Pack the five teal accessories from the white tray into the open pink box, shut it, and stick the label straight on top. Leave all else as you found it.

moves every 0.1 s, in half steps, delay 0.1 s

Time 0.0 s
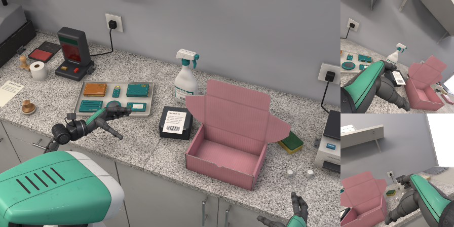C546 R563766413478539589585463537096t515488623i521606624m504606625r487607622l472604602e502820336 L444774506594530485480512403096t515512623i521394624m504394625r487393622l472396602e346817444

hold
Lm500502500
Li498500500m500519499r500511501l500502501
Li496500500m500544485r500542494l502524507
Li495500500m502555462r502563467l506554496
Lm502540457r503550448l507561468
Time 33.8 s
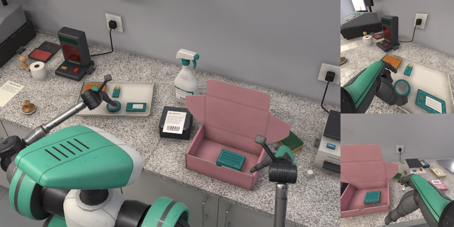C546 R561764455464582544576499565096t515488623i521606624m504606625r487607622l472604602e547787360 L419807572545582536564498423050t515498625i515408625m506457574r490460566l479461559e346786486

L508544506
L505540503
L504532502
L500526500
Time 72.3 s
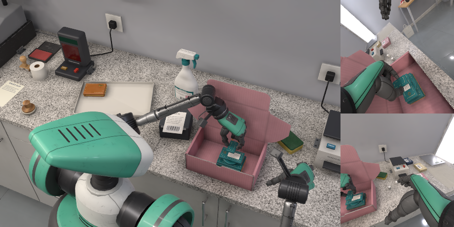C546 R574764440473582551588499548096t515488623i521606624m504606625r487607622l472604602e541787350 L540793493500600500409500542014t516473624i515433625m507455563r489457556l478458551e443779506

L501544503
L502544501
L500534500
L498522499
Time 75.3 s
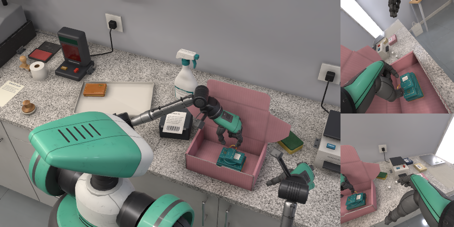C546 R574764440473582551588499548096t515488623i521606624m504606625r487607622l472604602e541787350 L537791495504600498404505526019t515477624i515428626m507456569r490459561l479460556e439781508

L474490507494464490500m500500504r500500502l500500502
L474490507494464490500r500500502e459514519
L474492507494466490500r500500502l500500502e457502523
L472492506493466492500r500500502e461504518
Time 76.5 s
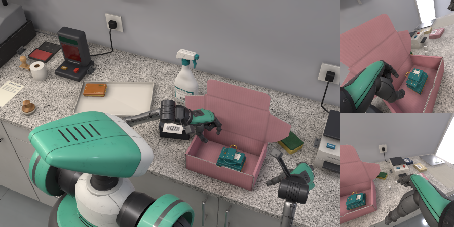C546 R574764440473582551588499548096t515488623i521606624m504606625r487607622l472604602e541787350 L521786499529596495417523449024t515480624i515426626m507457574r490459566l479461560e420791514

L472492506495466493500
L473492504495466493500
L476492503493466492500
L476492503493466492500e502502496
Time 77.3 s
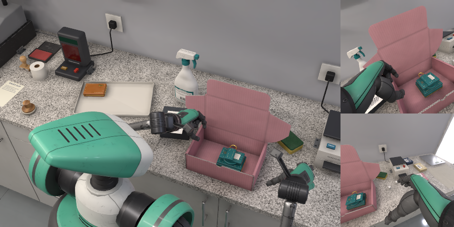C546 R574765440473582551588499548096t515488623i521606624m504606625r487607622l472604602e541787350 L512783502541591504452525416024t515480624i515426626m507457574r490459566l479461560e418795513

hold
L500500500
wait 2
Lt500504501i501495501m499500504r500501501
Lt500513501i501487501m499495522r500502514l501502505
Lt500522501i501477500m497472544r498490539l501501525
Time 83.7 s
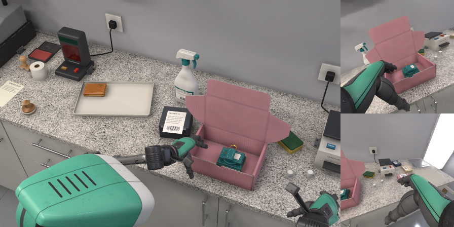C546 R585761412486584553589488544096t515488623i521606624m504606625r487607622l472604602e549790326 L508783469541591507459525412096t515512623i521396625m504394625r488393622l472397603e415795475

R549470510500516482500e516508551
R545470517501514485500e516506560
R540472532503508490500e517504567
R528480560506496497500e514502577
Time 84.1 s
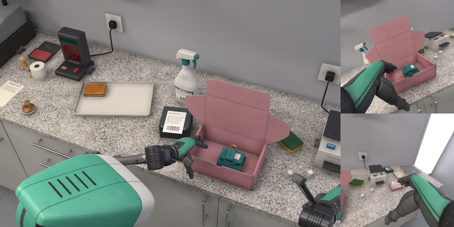C546 R596755415500584554591478534096t515488623i521606624m504606625r487607622l472604602e552792337 L508782469541591507459525412096t515512623i521396625m504394625r488393622l472397603e415795475

R510488589509482505500e511500587
R493484613511470508500e509492595
R476478628511464506500e505482599
R461468635510462503500e502472600
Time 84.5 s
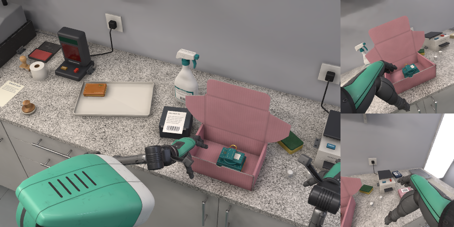C546 R597752435489581558586479547096t515488623i521606624m504606625r487607622l472604602e555790355 L508783469541591507459525412096t515512623i521396625m504394625r488393622l472397603e415795475

R448456635510464498500
R434448630507464495500
R426440620506466489500
R422438610504470488500e488440575
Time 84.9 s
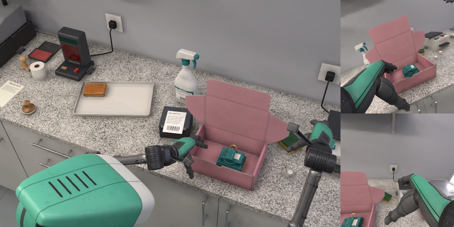C546 R585742464475579556570475567096t515488623i521606624m504606625r487607622l472604602e555782376 L508783469541591507459525412096t515512623i521396625m504394625r488393622l472397603e415795475

R421436596503472486500e486436565
R422438581502476483500e483438554
R428444569502480483500e482442547
R435450556503482486500e482448538
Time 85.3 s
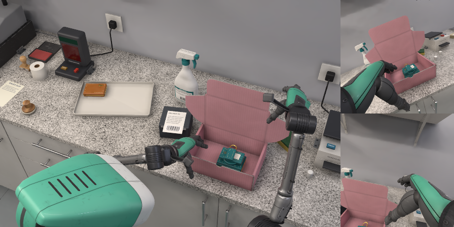C546 R569729483474582551552467579096t515488623i521606624m504606625r487607622l472604602e552768391 L508783469541591507459525412096t515512623i521396625m504394625r488393622l472397603e415795475

R445458546502486488500e484454530
R456464533501490489500e486462522
R467476521500494491500e489474517
R479484514501496494500e493484510
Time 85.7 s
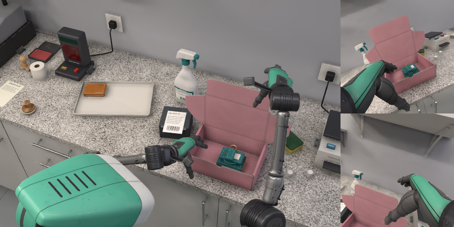C546 R558721492477584549541463584096t515488623i521606624m504606625r487607622l472604602e549757398 L508783469541591507459525412096t515512623i521396625m504394625r488393622l472397603e415795475

R490490506
hold
hold
hold
R500500500
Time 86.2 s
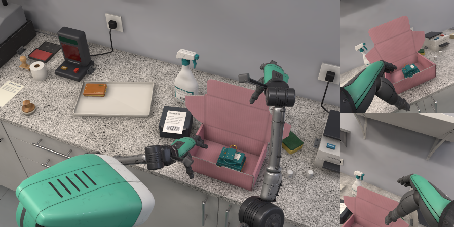C546 R556719493478584549539462584096t515488623i521606624m504606625r487607622l472604602e548755399 L508783469541591507459525412096t515512623i521396625m504394625r488393622l472397603e415795475

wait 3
R499502502t500505501i500495501m500495500r500495500l500497502 L501502503t500490502i500505501m500506501r500505500l500504502
R499506506t500510501i500490501m500489500r500489500l500492504 L502504505t500484502i500511501m500512501r500511500l500509504
R500508509t500511501i500488501m500488500r500488500l500491504 L504506509t500484501i500510500m500513500r500512500l500510505
R501510512t500513500i500488500m500488500r500488500l501492504 L505506512t500489500i500507499m500511500r500512500l500511503
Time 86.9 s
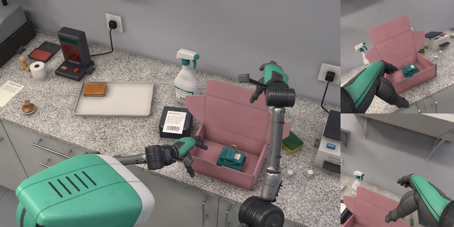C546 R556720494478584549539462584092t515493624i521600625m504601625r488601622l472601604e548755399 L508783470541591507459525412088t515504625i521402627m504400626r488399622l473403606e415795475

R502512514t500512500i500489500m500488500r500488500l501494503 L504508513t500490500i500507499m500512500r500512500l500512501
R500514518t500512500i500489500m500488500r500488500l500490502 L506510514t500488500i500511500m500512500r500512500l500512500
R499514520t500513500i500489500m500488500r500488500l500489502 L507510517t500488500i500511500m500512500r500512500l500504500
R499516520t500501500i500497500m500496500r500495500l500492500 L508512520i500511500m500507500r500510500l500504500
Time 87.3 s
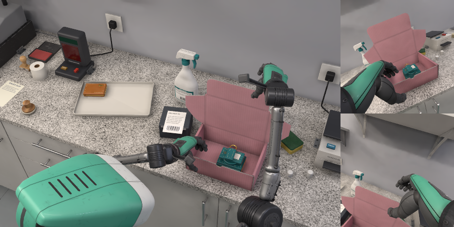C546 R556722497478584549539462584061t515508624i521585626m504585625r488585622l473590609e547756400 L510785473541591507459525412059t515489625i521414626m504416626r488415622l473419609e414796475

R500520522t500509499i500496499m500498499r500495500l500494500 L509514521t500498500i500505500m500505500r500505500
R501520523t500499500i500497500m500498500r500498500l500499500 L509514521t500502500i500501500m500501500r500503500
R501520521t500504500i500495500m500495500r500496500l500496500 L508512520t500496499i500502499m500503499
R499516520t500503500 L506512519t500499500i500503500m500502500
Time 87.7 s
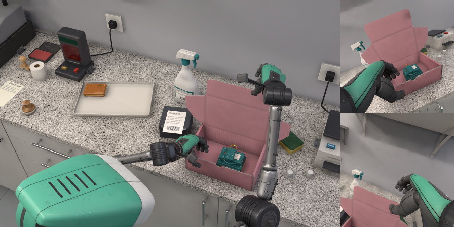C546 R556726502478585548539462584047t515517624i521578625m504579625r488578622l472580609e546757402 L512788477541591507459525412044t515482625i521423626m504423625r488424622l473423609e413796474

R500514518t501510499i500495500m500498500 L506510514t500495499i500504500m500502500
R502512514t502524495i500488498m500495499 L506508514t500501500i500501500
R501510512t500502500i500498500m500499500 L505506512
R499510511t499492501i500504500 L504506509
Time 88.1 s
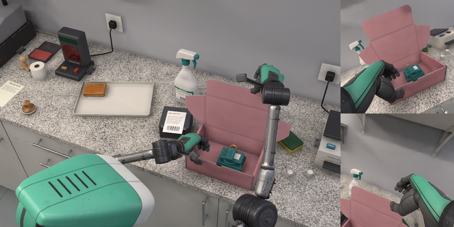C546 R557730506478584549539462584030t516527623i521570625m504574625r488575622l473577609e544758403 L513790481541591507459525412038t515479624i521426625m504426625r488425622l473423609e412797474

R498506508i500507501 L503504506
R499504506 L502504505
hold
R500500500 L500500500
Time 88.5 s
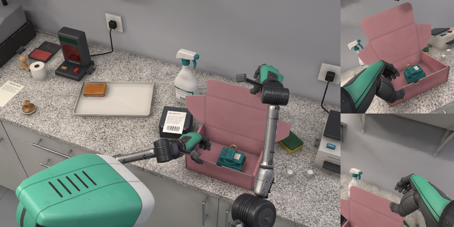C546 R557731508478584549539462584039t515520624i521574625m504574625r488575622l473577609e544758404 L514791482541591507459525412040t515481624i521426625m504426625r488425622l473423609e412797474

hold
hold
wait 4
R498512499t500505500i500495500m500495500r500495500l500495500 L498512499t500496500i500504500m500505500r500505500l500505500
R498526499 L498528499
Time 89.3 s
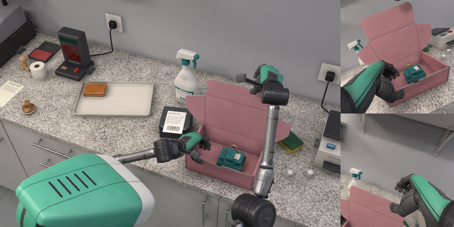C546 R557732508478584549539462584040t515519624i521574625m504574625r488575622l473577609e544758404 L514792482541591507459525412040t515481624i521426625m504426625r488425622l473423609e412797474

R500532500i500495500m500495500r500495500l500495500 L500534500t500496500i500504500m500505500r500505500l500505500
R500530500t500504500i500495500m500495500r500495500l500495500 L500530500t500496500i500504500m500505500r500505500l500505500e486506497
R500524500i500495500m500495500r500495500l500495500 L500524500t500496500i500504500m500505500r500505500l500505500
R500518500t500503500i500495500m500495500r500495500l500495500 L500518500t500496500i500504500m500505500r500505500l500505500
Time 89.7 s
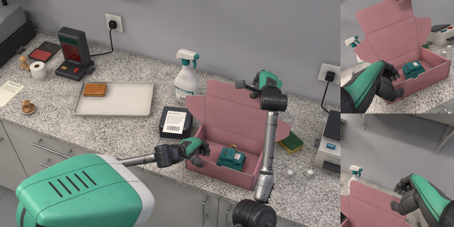C546 R556738508478584549539462584027t515525624i521567625m504567625r488568622l472570609e545763403 L514798482541591507459525412028t515476624i521432625m504433625r488432622l472430609e409800473

R500516500t500503500i500495500m500495500r500495500l500495500 L498516499t500496500i500504500m500505500r500505500l500505500
R500512500501500498500t500504500i500495500m500495500r500495500l500495500 L498512499t500496500i500504500m500505500r500505500l500505500
R498508499503500499500t500504500i500494500m500495500r500495500l500495500 L500508500t500496500i500504500m500505500r500505500l500505500
R499506497505500498500t500504500i500494500m500495500r500495500l500495500 L500506500t500496500i500504500m500505500r500505500l500505500
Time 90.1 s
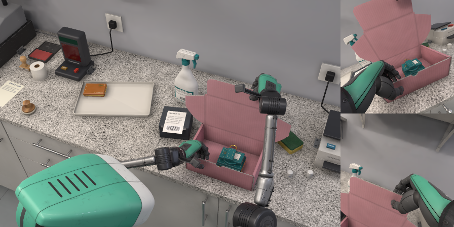C546 R557741508478584549539461584017t515529624i521561626m504561625r488562622l472564609e545766402 L514801482541591507459525412018t515471624i521437625m504439625r488438622l472437609e408801472

R498504495508500497500t500504500i500494500m500495500r500494500l500495500 Lt500496500i500504500m500505500r500505500l500505500
R494502490512500495500t500504500i500494500m500495500r500494500l500495500 Lt500496500i500504500m500505500r500505500l500505500
R491504482519500490500t500504500i500494499m500495500r500494500l500495500 Lt500495500i500504500m500505500r500505500l500505500
R489506474527500487500t500504500m500495500l501495500 Lt500495500i500505500m500505500r500505500l500505500
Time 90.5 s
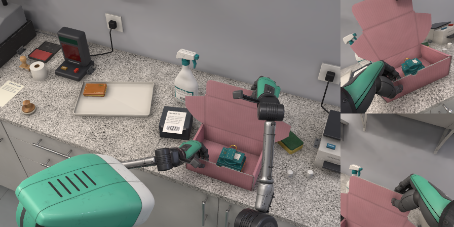C546 R556742507481581555538454580005t515534624i521554626m504554625r488554622l472557609e546771400 L514802483541591507459525412008t515466624i521441625m504445626r488445622l472443609e407801472

R487510468532498487500t500501500i500498500m500499500r500497500l501496500 L501500498t500495500i500505500
R486514466532498485500t500510497i499493498m500499499r500495500l500494500 Lt500495500i500505500m500501500
R485520468533500484500t501519492i499486494m500497497 Lt500499500i500501500m500502499r500503500l501502500
R486524470534500486500t502526488i498480491m500494496 Lt501489496i500505498m501505498r500502499l501504500
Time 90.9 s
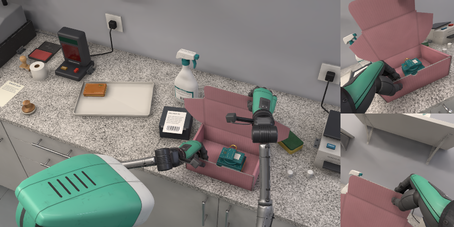C546 R553743501489568573531433567002t516536624i521554627m504551625r487549622l472551610e548785390 L514802482541591507459525412000t515462625i521446626m504448626r488448622l472447609e407801472

R489530474534500486500t502524489l501498499 Lt502479491i499510495m501508496r501504498l501502499
R489534478533500484500t501524490r501495497l502497499 Lt503472487i499513494m501509495r501505498l501502499
R491540482533500484500t501523490m501495498 Lr501504498l501503499
R492546485532500485500i496482492 Li500513494m501510495l501502499
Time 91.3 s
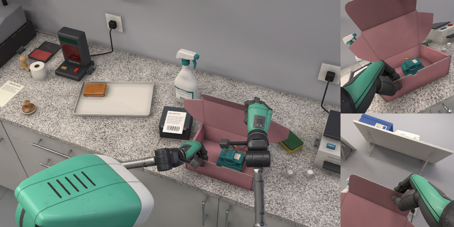C546 R551746495497548588522415547000t517539623i523552626m504550624r487548622l472550610e545798379 L514802482541591507459525412000t515460624i520447625m504449626r488449622l472448609e407801472

R496554491532500485500 Lr500505498
R497558496532500485500 Lr500504498l502502499
R498558499532500485500
R501556503533500488500
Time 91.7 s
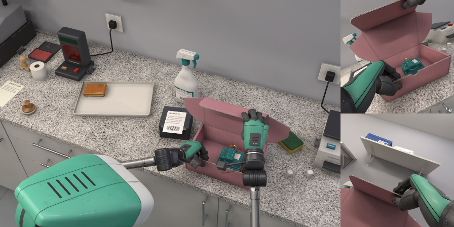C546 R549754492501525597510404524000t517538623i524550625m504550624r487550622l472549610e541807368 L514802482541591506459525412000t516461624i523448625m505449626r487449622l472448609e407801472

R503556508533500488500
R503552511529500488500t501525489i495487494r502492496
hold
R503508508494500503500
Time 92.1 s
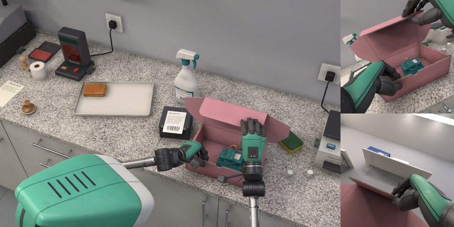C546 R549762492502502600499400502000t516536624i525547624m504550624r487551623l472549609e541808364 L514802482541591506459525412000t516461624i523448625m505449626r487450621l473449609e407801472

R502488505477500513500
R502476505467498516500
R503470508463498519500
R502468510463500519500
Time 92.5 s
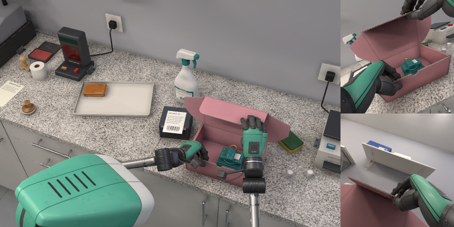C546 R550758492501517598507402517000t516535624i526547624m504550624r487550622l473549609e541808364 L514802482541591506459525412000t516461624i523448625m505449626r487450621l473449609e407801472

R503468511464500517500t502527488i494488493m500497498l502499499
R505468512464500517500
R506470514467500516500
R509474514469502516500t503527488i501491496
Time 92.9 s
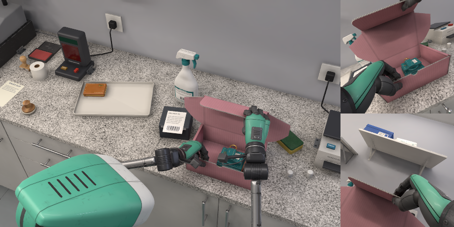C546 R550752494497542591519411542000t515536624i518548624m504550623r487550622l473549609e542806372 L514802482541591506459525412000t516461624i523448625m505449626r487450621l473449609e407801472

R508480511476502512500
R505486507483502507500
R503492504491500504500i499489495m500496498r502492496l500499499
hold
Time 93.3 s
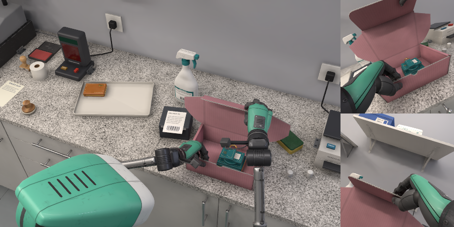C546 R551749496494556583525420555000t516537624i522549625m504550624r487550622l474549609e545799380 L514802482541591506459525412000t516461624i523448625m505449626r487450621l473449609e407801472

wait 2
Rt501513495i499494497m501498499r500496498l499500500 Lt501486495i498507498m500505498r501502499l500501500
Rt500499500i500499500m501500500r499500500l501500500 Lt499500500i500501500m500501500r500501500l499500500
Ri500501500m500501500r500501500l500501500 Lt500501500i500499500m500499500r500499500l500499500
Rt500499500i500502500m499502500r500502500l500502500 Lt500501500i501498500m500498500r500498500l500498500
R500500500t500499500i500502500m499503500r501502500l499503500 Lt500501499i500498499m500498499r500497500
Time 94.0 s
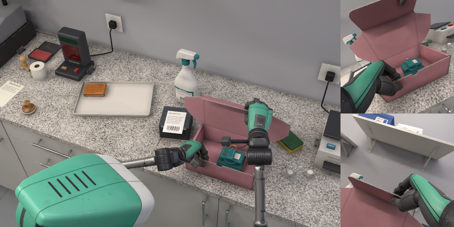C546 R551749496493556583525421556001t516535624i521550625m504551624r487550623l474550609e545798380 L514802482541591507459525412000t516463625i523447625m505448626r487449622l472448609e407801472

Rt500498500i500503500m500503500r500503500l500503500 Lt500502499i500497499m500497499r500497500l500497500
Rt500492500i500512500m500510501r501510499l499512500 Lt500508500i500492500m500489500r500489500l500489500
Rt499488500i500516500m500514501r500516500l499515501 Lt499513501i499486501m500488500r500484500l500484500
Rt499486500i500518500m500518501r500519500l499519501 Lt499516501i499483501m499484500r500481500l500482500
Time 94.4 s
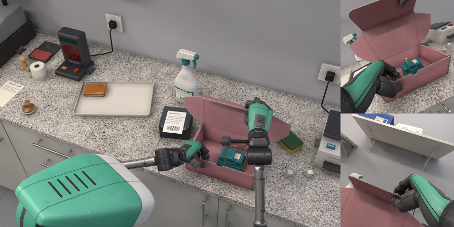C546 R551749496494556583525421556009t516532624i521555625m504556624r488555622l473556609e545798380 L514802482541591507459525412008t516466624i523442624m505443625r487444622l473443609e407801472

Rt499491501i500513501r500512500l500513500 Lt499511500m499488500l500490500
Rt500496500r500507499l500509499 Li499494500m499492500l500492500
hold
Rm500501500l500502500
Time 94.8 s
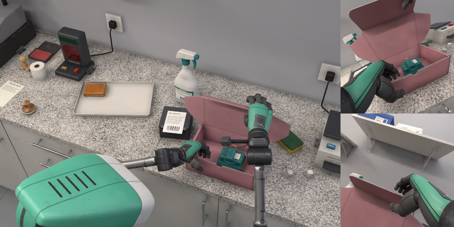C546 R551749496494556583525421556040t515519625i521574626m504573625r488573622l472575609e545798380 L514802482541591507459525412039t515480625i522426625m504427626r487425622l473426609e407801472

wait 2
L500498500
R498492495497500501500 L498488499
R494482486491500504500 L498470499
R490470477486500506500 L496448503498500499500
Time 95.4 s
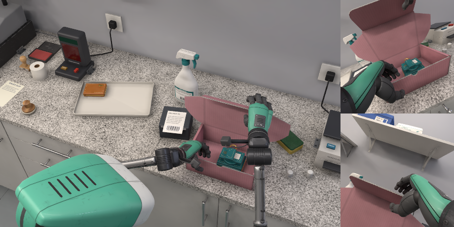C546 R551748496493557582526421556040t515519624i521574626m504574625r488574621l472577609e545798380 L514801482541591507459525412040t515481624i521426625m504426625r487425622l473423609e408801472

R488462471483500507500 L491430509496500498500
R503462468480500512500 L484416519495500497500
R529468466476502517500 L475406530491498495500e508458524
R558478463475502518500 L471400534488498496500
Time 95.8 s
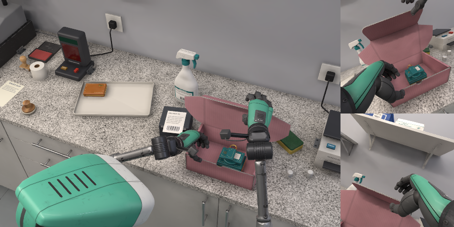C546 R550742490489565575531431565040t515519624i521574626m504574625r488574621l472577609e549791382 L512788484542591505459523412040t515481624i521426625m504426625r487425622l473423609e411796475

R578486462474500520500 L468398535488498496500
R588492469475500523500 L470398536489498494500
R586498482475500523500 L471402543489496494500
R580504501475502523500 L472412558488496494500
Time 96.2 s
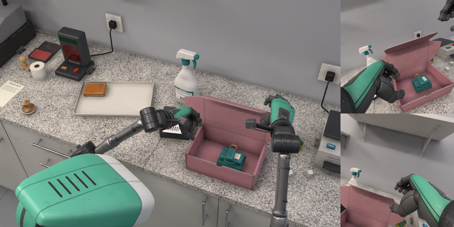C546 R564739482479576561540450576040t515519624i521574626m504574625r488574621l472577609e553781382 L506766492545589498462517409040t515481624i521426625m504426625r487425622l473423609e413786480

R576512524474502520500 L476424576486496493500
R564520542476502519500 L482450586486496493500
R552524552476502519500 L492480588486498493500
R541530555477502518500 L498502589488498494500
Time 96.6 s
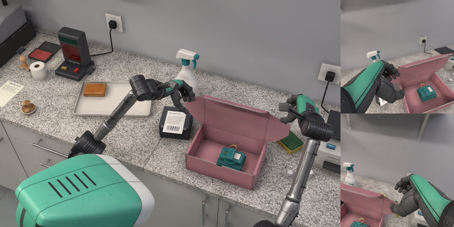C546 R580742485465581547547472584040t515519624i521574626m504574625r488574621l472577609e553767389 L501750506549586490465509407040t515481624i521426625m504426625r487425622l473423609e415777483

R523544546480502517500 L505520590489496494500
R509558534481504515500 L508532588492496494500
R501556521483504511500 L510534568494496495500
R495540509487502507500 L507526547495498497500
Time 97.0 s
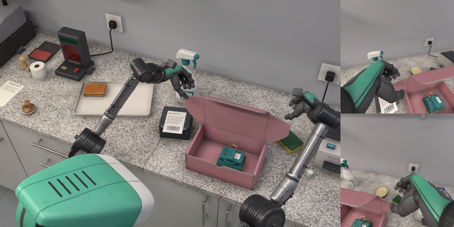C546 R585751494454582534550493586040t515519624i521574626m504574625r488574621l472577609e547752399 L503753525553583483466502406040t515481624i521426625m504426625r487425622l473423609e415775483

R496520503494502503500 L504514522498498499500
hold
R500500500500500500500
hold
